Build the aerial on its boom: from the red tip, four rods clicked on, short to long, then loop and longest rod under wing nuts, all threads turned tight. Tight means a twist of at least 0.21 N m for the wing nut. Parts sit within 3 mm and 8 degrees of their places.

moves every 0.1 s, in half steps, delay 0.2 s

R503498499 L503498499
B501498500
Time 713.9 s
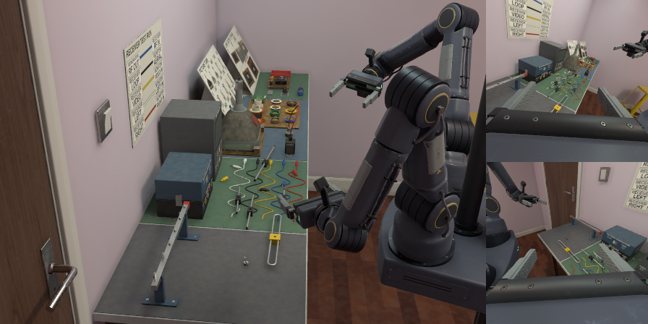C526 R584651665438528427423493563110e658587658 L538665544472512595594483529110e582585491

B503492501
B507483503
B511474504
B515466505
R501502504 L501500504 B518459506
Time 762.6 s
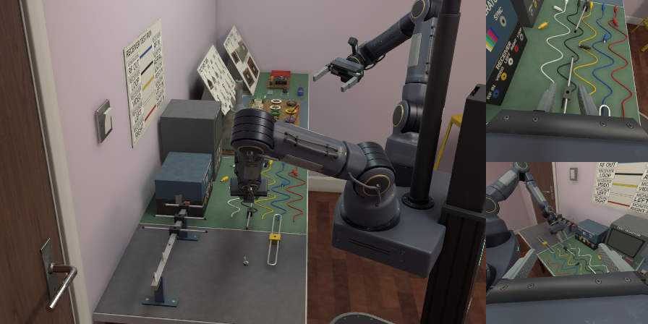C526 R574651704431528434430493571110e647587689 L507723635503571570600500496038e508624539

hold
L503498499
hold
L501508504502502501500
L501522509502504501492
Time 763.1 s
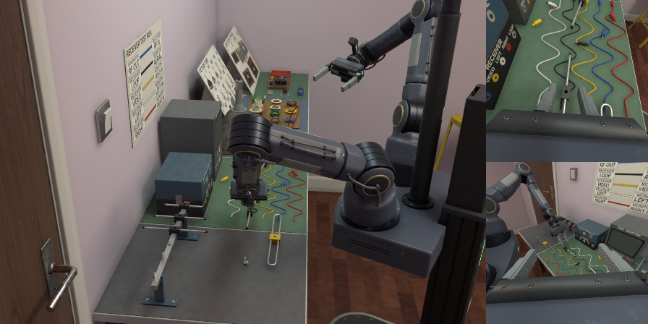C526 R574651704431528434430493571110e647587689 L508725636505571570600500493038e506627540

L501534511
L501536511500504500500
L502532507
L503522505
L502512501
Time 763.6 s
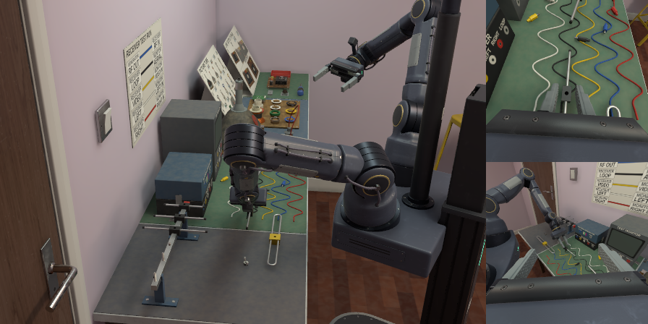C526 R574651704431528434430493571110e647587689 L508733638507571570599500490030e502636542

hold
hold
L501498498500500500470
L501500498
hold
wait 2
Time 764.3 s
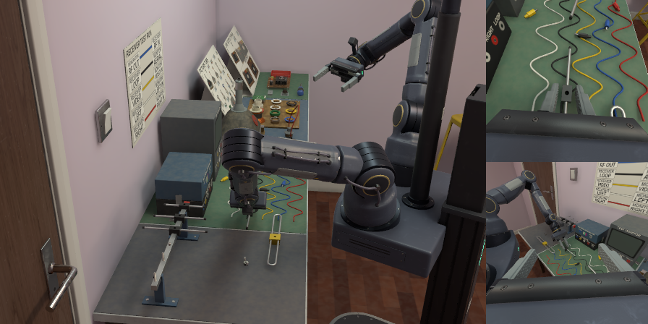C526 R574651704431528434430493571110e647587689 L508735638507571570599500490030e502637542

hold
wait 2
L499484496502498501500
L497464489500494500500
L494440473499484502500
L490426461497474501500
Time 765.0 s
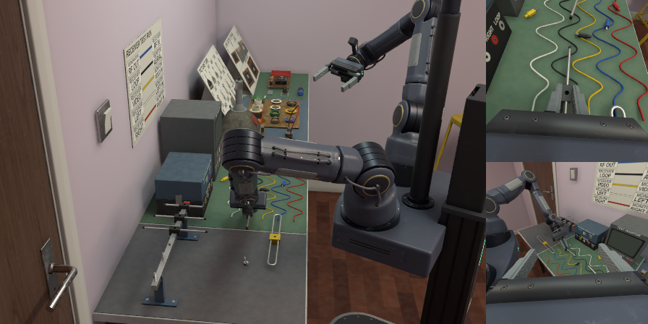C526 R574651704431528434430493571110e647587689 L508733638506570571600500491017e503635541

L481426443498466499500
L475434435496464499500
L470448429496462499500
L466454428496460499500
L463462427498460499500
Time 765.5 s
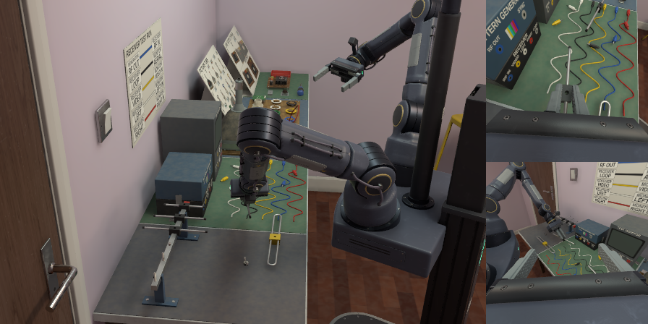C526 R574651704431528434430493571110e647587689 L504718627491572569599500514017e513619532

L459464424498460499500
L454468422498460499500
L451468419498460499500
L444472419497462501500
L442474418497462501500
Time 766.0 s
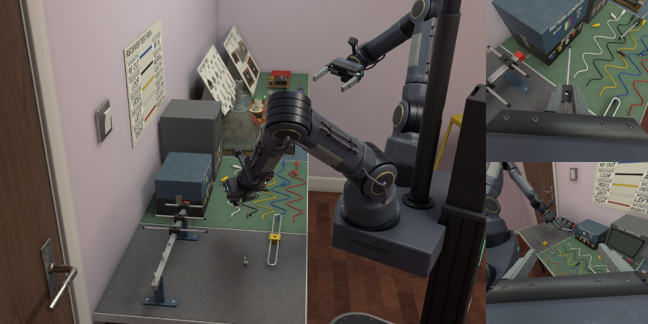C526 R574651704431528434430493571110e647587689 L493707606466574558586500550017e530605521

L440476420500460500500e538470500
L438478419502460501500e531474502
L437482421501460503500e520484502
L437486423501460503500e512490502
L437492427501460503500e503496503
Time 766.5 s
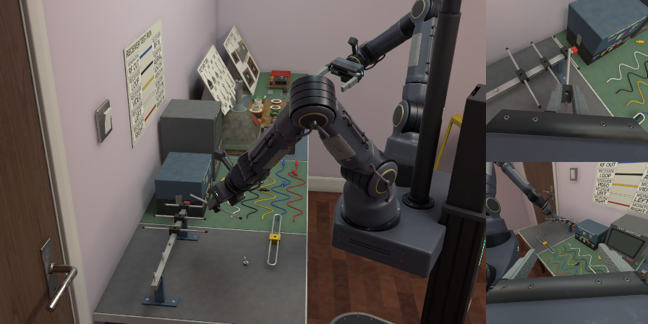C526 R574651704431528434430493571110e647587689 L477701585448574543564500577017e539598520

L438496432501462503500e492504504
L439504434501460504500
L443512442501462504500
L447524449501462504500
L452534459501466504500
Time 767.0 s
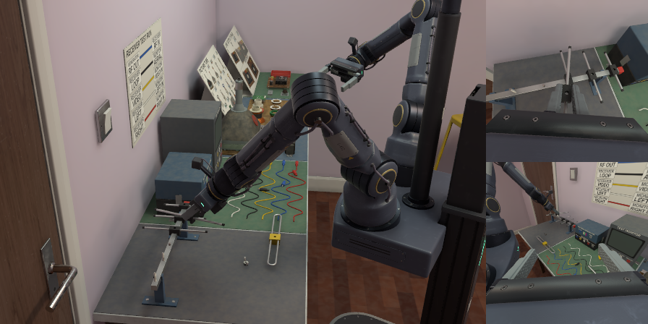C526 R574651704431528434430493571110e647587689 L462700569436573526537500593017e539598520

L467538472499474504500
L481534488499484502500
L493520496
hold
hold
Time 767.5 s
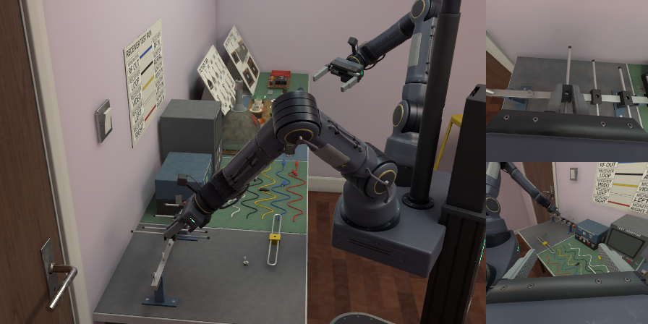C526 R574651704431528434430493571110e647587689 L451708561430571508512500599017e529608519

hold
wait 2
L500502500500498500500
L500506500
L500510500
L501510498
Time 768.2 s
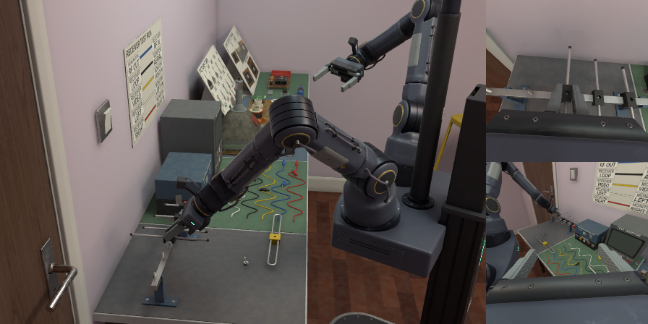C526 R574651704431528434430493571110e647587689 L451710561430571507511500599017e527610518

L503510499
L503510499
L503510499
L500510500
L502510501
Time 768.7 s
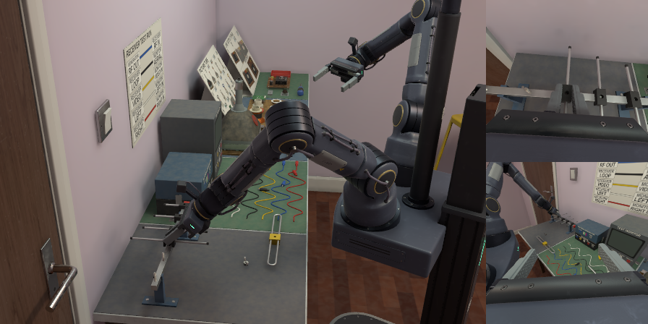C526 R574651704431528434430493571110e647587689 L451712560430571507511500599017e526612517

L503510499
L503516499
L503520499
L501524498
L501500498500500500500
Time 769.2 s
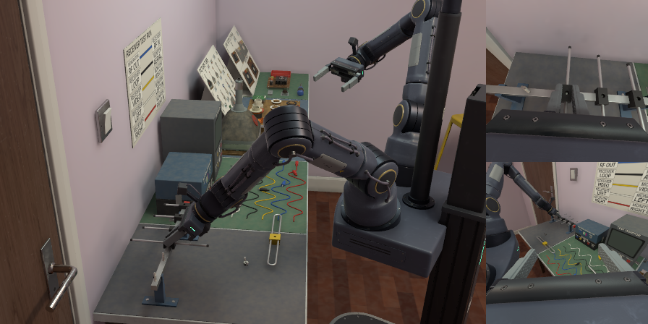C526 R574651704431528434430493571110e647587689 L451714560429570507510501599017e525614516

L501500498501500498500
hold
hold
hold
hold
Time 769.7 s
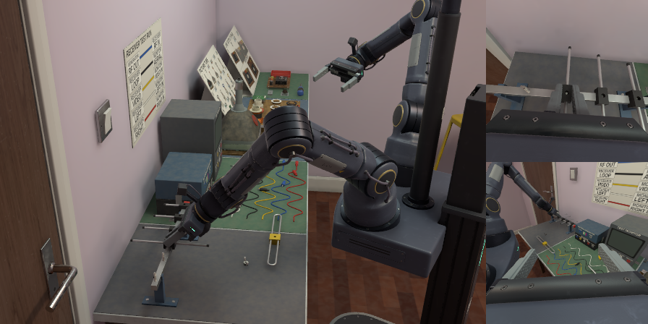C526 R574651704431528434430493571110e647587689 L451714560429570508511500599017e525614516

L501496498
L501494498
hold
hold
L503498499
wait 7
L503498499500500500513
hold
hold
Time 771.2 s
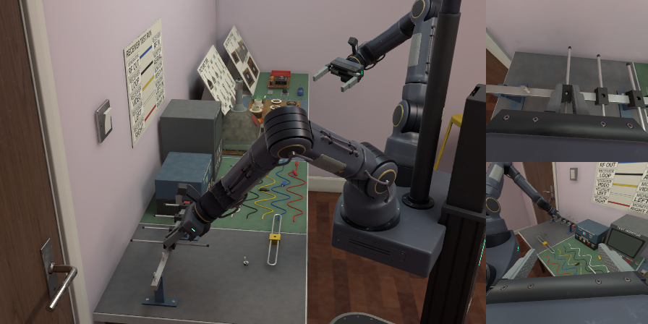C526 R574651704431528434430493571110e647587689 L451714560429570508511500599017e526614516

hold
L502496501
L506478502501504498500
L511460504501510498500
L526444511499520497500
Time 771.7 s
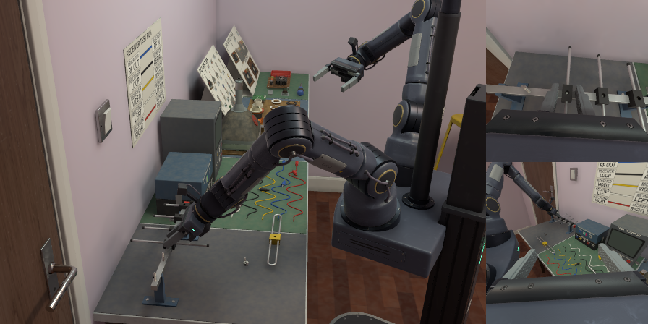C526 R574651704431528434430493571110e647587689 L451713560429570508511500599030e527612517

L538444521499530497500
L548454528499536497500
L555472530501538498500
L558486534501538498500
L558496534499540497503
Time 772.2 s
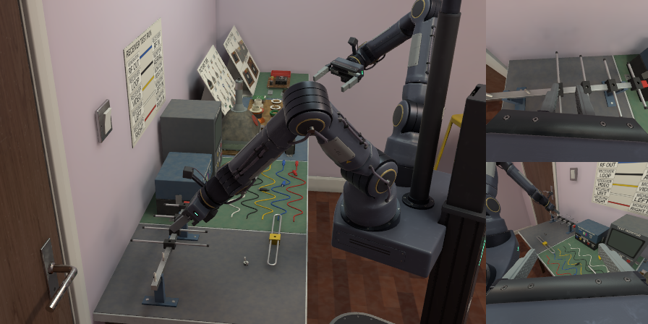C526 R574651704431528434430493571110e647587689 L458702564433572521530500595030e536601519

L561504539499540497500
L564510537501540498507
L565514538501540498500
L567518539500540500504
L569520539498540499500
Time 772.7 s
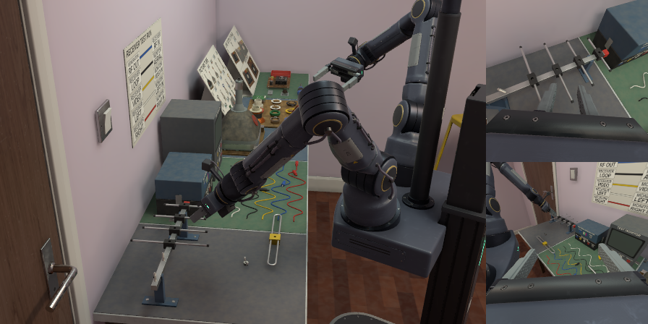C526 R574651704431528434430493571110e647587689 L475702575447573543564500577037e544602511

L570520537500538500505
L572522538500540500500
L573524534500540500504
L576524533501540498500
L576524531503540499500
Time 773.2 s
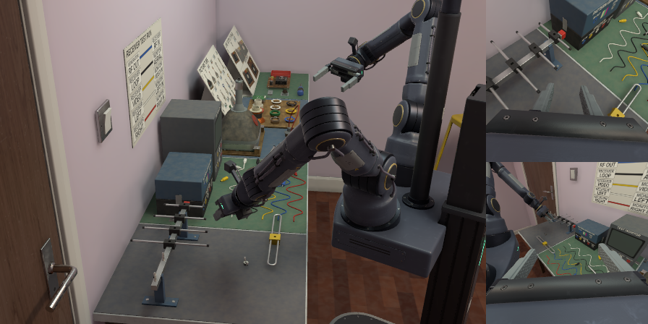C526 R574651704431528434430493571110e647587689 L493708585466574558586501550050e543608506

L577522527502540501500
L577522523502540501500
L575522520502540501500
L574526518504538499503
L568536516503536499500
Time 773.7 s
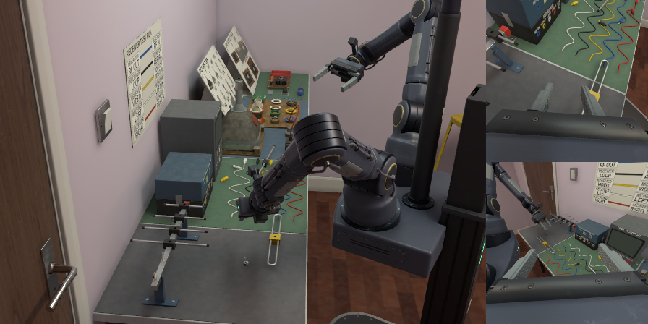C526 R574651704431528434430493571110e647587689 L512714592488573568599500517050e539615503

L558544515503534499500
L536544512502524501500
L519536506500514500500
L508520502
hold
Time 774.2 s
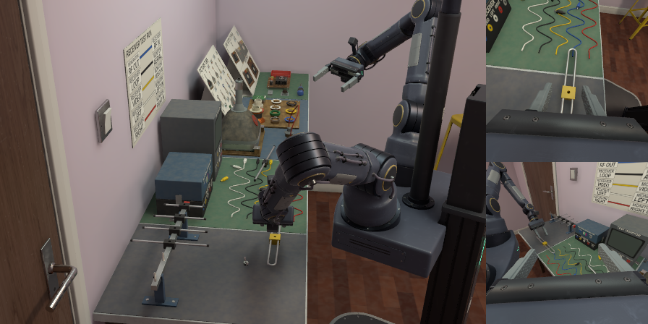C526 R574651704431528434430493571110e647587689 L525724596507571570600500490053e531626502

hold
L502500501
L503512505
L503526509502500501491
L503536511
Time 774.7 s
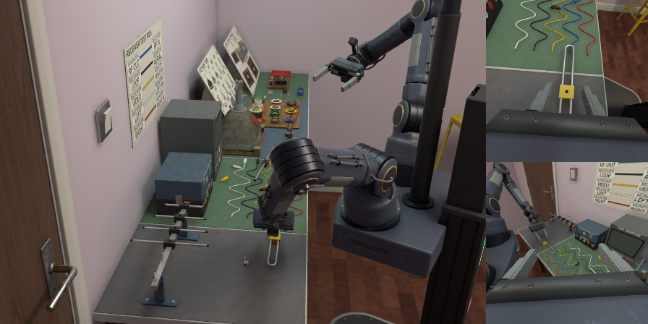C526 R574651704431528434430493571110e647587689 L526726596508571570599500488053e529627503

L505536512
L504526508
L501518503
L500508500500500500500
hold
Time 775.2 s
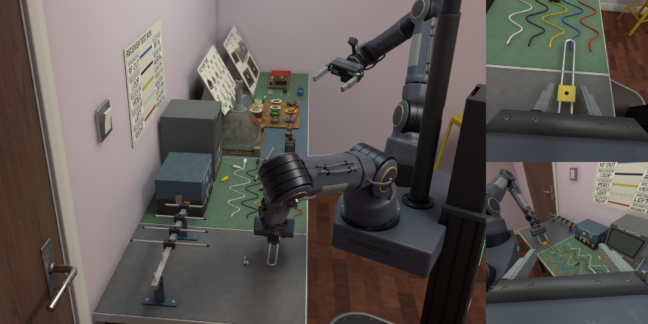C526 R574651704431528434430493571110e647587689 L526734599508571570599500488044e524636504

hold
L503498499500500500460
L503500499500500500460
L503500499500500500460
hold
L501498498500500500460
hold
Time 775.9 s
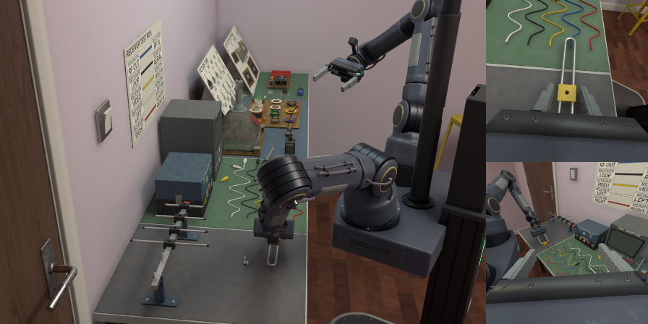C526 R574651704431528434430493571110e647587689 L526735599508571570599500488041e523636504

hold
L502500501
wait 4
L501482498500496500500
L496462494500492500500
L485438487500482500500
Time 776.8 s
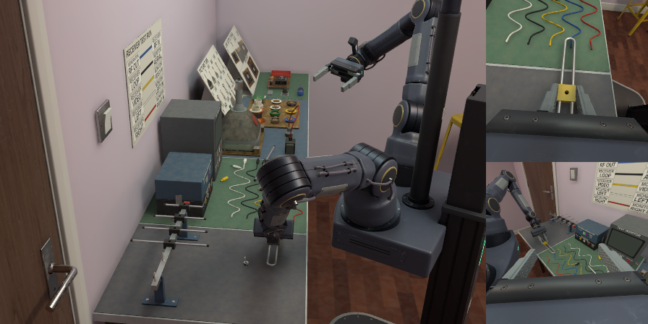C526 R574651704431528434430493571110e647587689 L526735599508571570599500489031e524635504

L471422478502472501500
L459424472504466501500
L445432468504462501500
L438448463504460501500
L431456459504460501500
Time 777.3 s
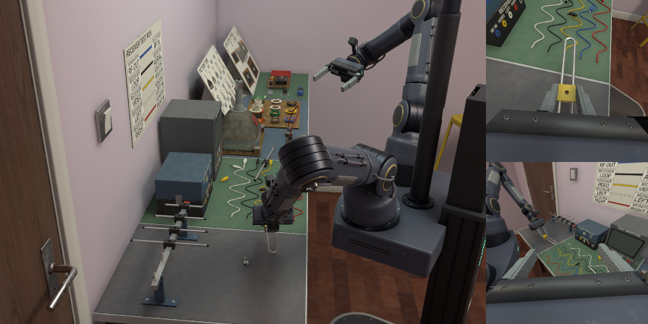C526 R574651704431528434430493571110e647587689 L519718594493570571599500510031e539620499

L428464456504460501500
L424466450502460501500
L424470448501460503500
L420470443501460503500
L420472441500460500500
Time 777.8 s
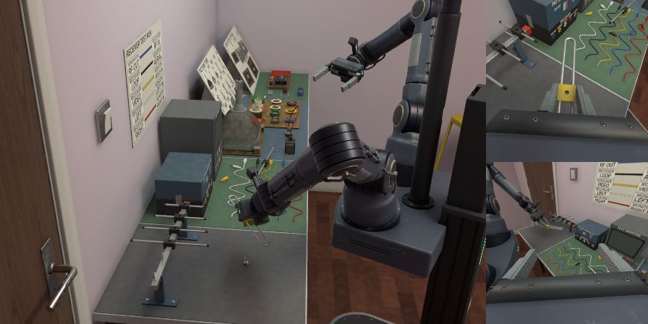C526 R574651704431528434430493571110e647587689 L503709584471569566591500541031e549614497

L422474441500460500500
L425476440499460502500
L425476438499460502500
L430478437500460500500
L433480441498460499500
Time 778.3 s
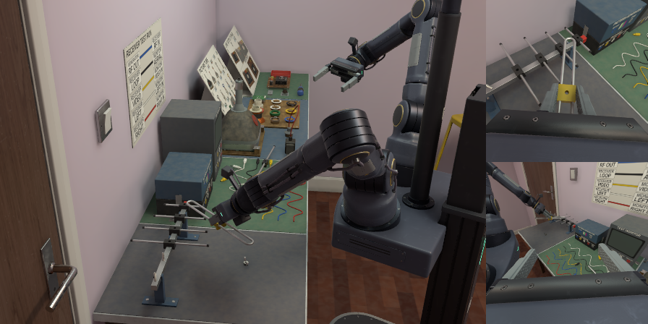C526 R574651704431528434430493571110e647587689 L481701568447569550569500573031e554607500

L437484442498460499500
L440488445498462499500e477474539
L443494444499462497500
L442498445499460497500
L444512452499462497500
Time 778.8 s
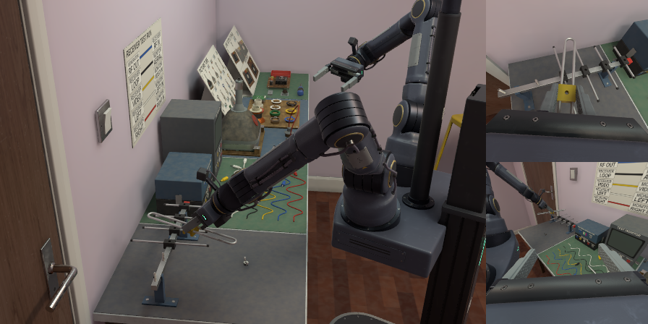C526 R574651704431528434430493571110e647587689 L463698553434570528540500592031e549601509

L446524459498464499500
L458532474500474500500
L475530488500486500500
L490518497500494500500
L498506499
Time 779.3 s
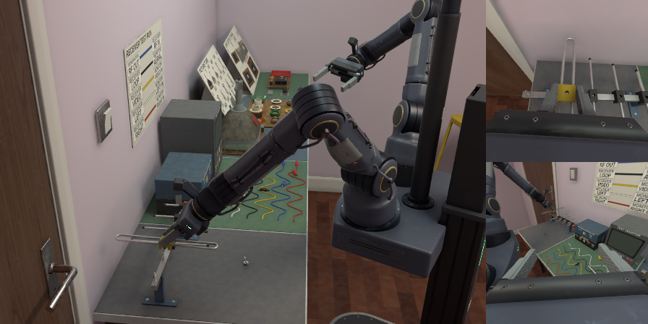C526 R574651704431528434430493571110e647587689 L450703543430571509512500599031e538604514

hold
hold
hold
L502502501
L502504501
L503506499
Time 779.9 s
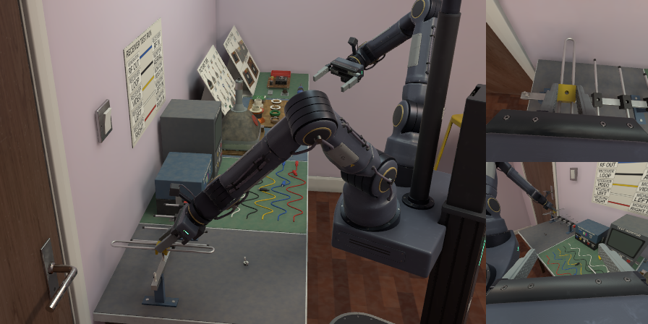C526 R574651704431528434430493571110e647587689 L449705543430571508511500599031e537605514

L503508499
L502510501
L502510501
L503510499
L503510499
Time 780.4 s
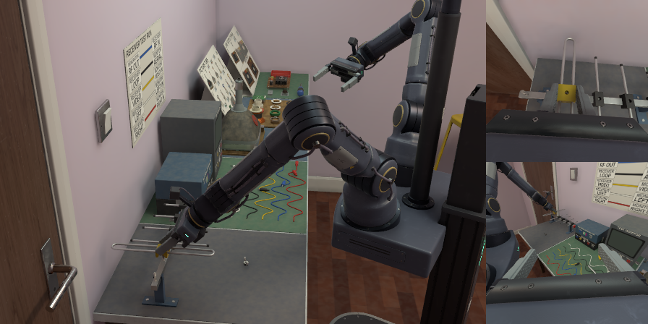C526 R574651704431528434430493571110e647587689 L449707543430571508511500599031e535608512

L503510499
L502508501
L502508501
L502510501
L501510498
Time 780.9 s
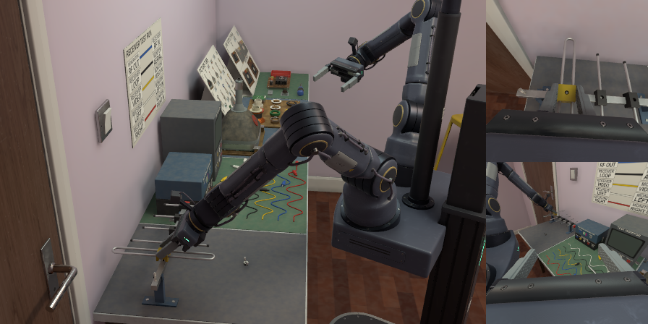C526 R574651704431528434430493571110e647587689 L449710543430571508511500599031e534610510

L501510498
L503508499
L502510501
L502510501
L502510501
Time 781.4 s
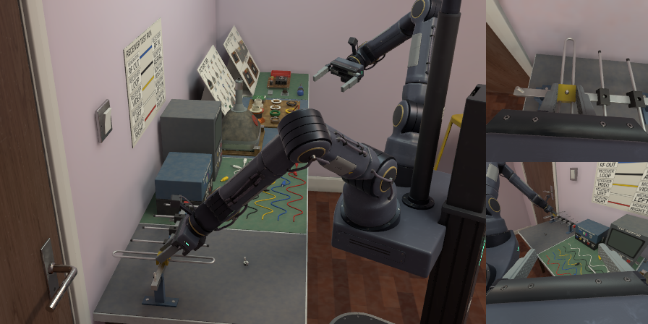C526 R574651704431528434430493571110e647587689 L449713543430571508511500599031e533613509

L503510499
L503514499
L501500498500500500500
hold
hold
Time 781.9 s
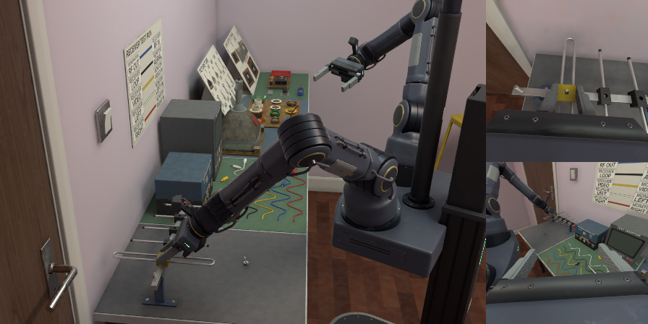C526 R574651704431528434430493571110e647587689 L449714543429570508511500599031e533615507

L502500501
hold
hold
L502500501500500500513
hold
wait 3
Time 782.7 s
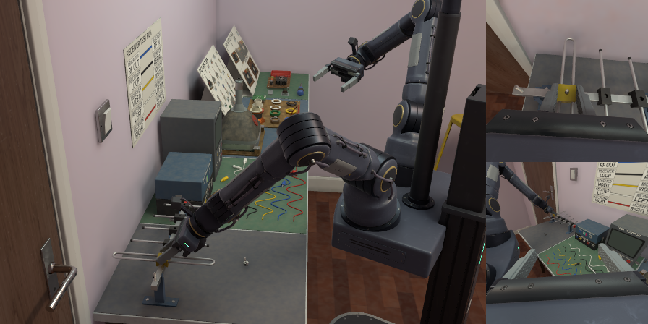C526 R574651704431528434430493571110e647587689 L449714543429570507511500599035e533614508

hold
L503494499
L506480500500502500500
L513462506500506500500
L523440526501512498500
L533428553501522498500
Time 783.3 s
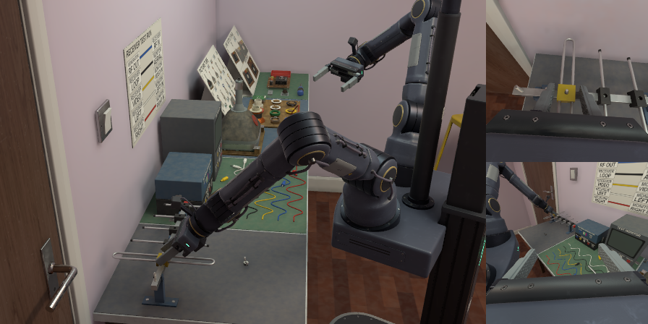C526 R574650704431528434430493571110e647587689 L450712543429570508512500599044e535611509

L541438582501532498500
L547460601499538497500
L548480612499540497500
L547494614499538497500
L547504616501538498500
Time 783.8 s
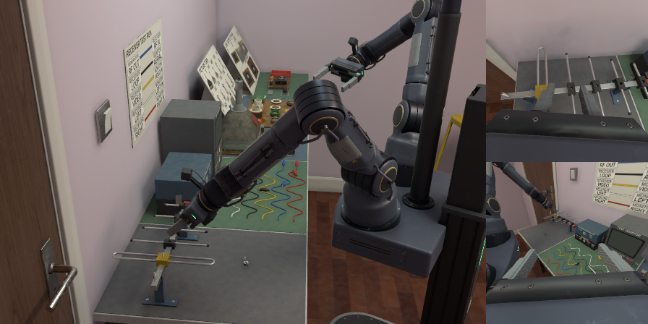C526 R574651704431528434430493571110e647587689 L459699562435572524535500594044e541598518

L545508613501538498500
L545510613501536498500
L545510613499534497500
L545512613499534497500
L547514614500534500497
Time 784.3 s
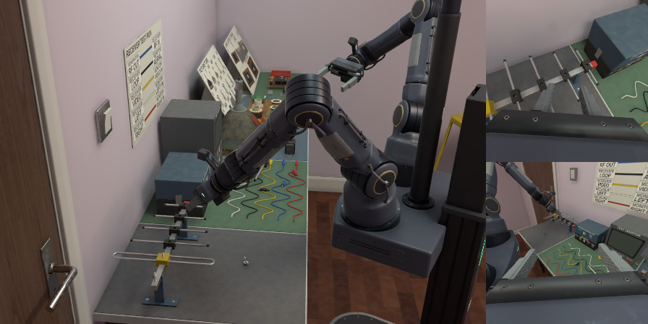C526 R574651704431528434430493571110e647587689 L470700591447573543564500577044e533600525

L545514609500532500500
L547514614500532500500
L545512613500532500500
L545514613501532498500
L545512613501530498500
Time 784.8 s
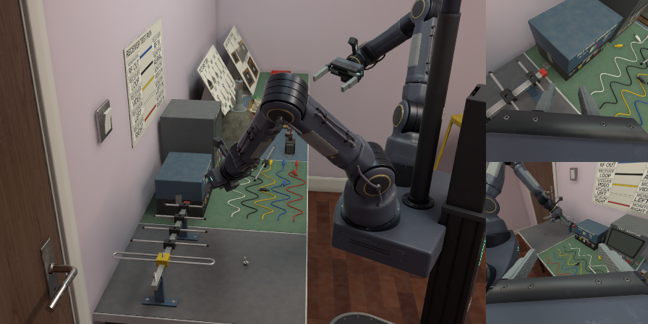C526 R574651704431528434430493571110e647587689 L482704621462574556583500556041e521604539

L547512614500530500500
L545512607500528500500
L547514610502528501500
L547512610502528501500
L545512607502526501497
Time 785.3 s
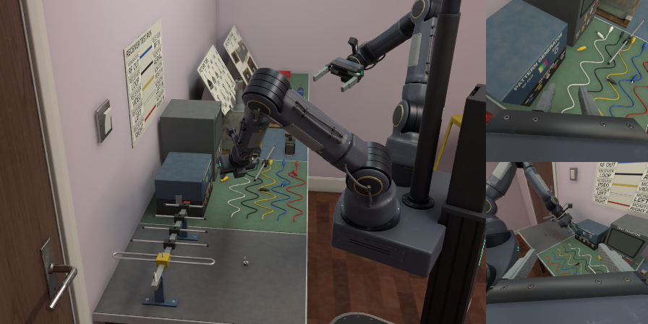C526 R574651704431528434430493571110e647587689 L493708650479574564595500532041e514608562

L545510609502526501500
L545514609502526501500
L545512607502526501500
L545512607502526501500
L545512609502526501500e524534594
